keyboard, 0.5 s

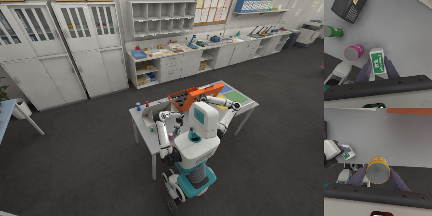R 397 1010 965, 0 100 0, 92 0 39, 73. L 204 1173 900, 0 100 0, 45 0 89, 43. Base. Camera 1228, 2 68 73, 100 -3 0

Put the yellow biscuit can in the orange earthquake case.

R> x10 L> a16 r64 s13 e3 x9
